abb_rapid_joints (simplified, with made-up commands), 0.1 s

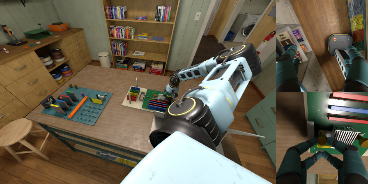R joints 48 112 -95 93 -86 37 138, 224 -671 74, 10 -20 -98, 90 43 0, 19, tips 18 -18 131, 19 18 131, -19 7 127, -19 -5 127. L joints 99 104 -96 139 -90 93 -55, 299 356 231, 0 0 -100, 0 -100 0, 112, tips 19 66 131, 19 -66 131, -19 -66 131, -19 66 131. Torso joints 755. Base. Head -55 44. Camera 98 -69 659, 41 -59 -70, -82 -57 0
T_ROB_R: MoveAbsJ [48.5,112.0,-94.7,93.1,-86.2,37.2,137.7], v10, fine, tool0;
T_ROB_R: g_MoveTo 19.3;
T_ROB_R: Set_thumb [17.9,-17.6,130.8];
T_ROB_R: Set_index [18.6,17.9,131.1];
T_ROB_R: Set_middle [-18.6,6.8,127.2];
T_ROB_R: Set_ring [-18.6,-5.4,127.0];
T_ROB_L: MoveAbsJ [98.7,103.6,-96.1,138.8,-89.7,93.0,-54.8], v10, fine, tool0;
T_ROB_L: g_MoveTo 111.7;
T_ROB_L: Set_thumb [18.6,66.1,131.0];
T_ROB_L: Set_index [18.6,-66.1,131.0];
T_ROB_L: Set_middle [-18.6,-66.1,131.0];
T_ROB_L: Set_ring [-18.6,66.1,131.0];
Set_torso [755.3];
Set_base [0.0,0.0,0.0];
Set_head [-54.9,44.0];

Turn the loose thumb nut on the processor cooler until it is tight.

T_ROB_R: MoveAbsJ [46.6,111.3,-92.9,93.2,-89.2,39.1,151.9], v80, fine, tool0;
T_ROB_R: g_MoveTo 21.4;
T_ROB_R: Set_thumb [17.9,-19.7,130.9];
T_ROB_R: Set_index [18.6,20.0,131.1];
T_ROB_R: Set_middle [-18.6,8.8,127.2];
T_ROB_R: Set_ring [-18.6,-7.4,127.0];
Set_base [0.1,0.0,0.0];
